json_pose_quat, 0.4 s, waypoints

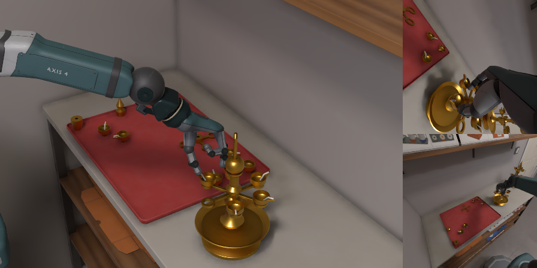R 550 -293 178, -2 -33 -94, 99 -12 2, 27, tips 15 18 124, 15 76 125, 6 43 73. Base. Camera -29 -1129 930, 46 70 -55, 83 -55 0
{"arm": {"position": [0.550, -0.293, 0.178], "rotation": [0.120, 0.740, 0.651, -0.120], "gripper": 0.027, "thumb": [0.015, 0.018, 0.124], "index": [0.015, 0.076, 0.125], "middle": [0.006, 0.043, 0.073]}, "base": [0.000, 0.000, 0.000]}

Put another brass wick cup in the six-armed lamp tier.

{"arm": {"position": [0.605, -0.278, 0.184], "rotation": [0.075, 0.802, 0.591, -0.040], "gripper": 0.028, "thumb": [0.015, 0.017, 0.124], "middle": [0.006, 0.043, 0.074]}}
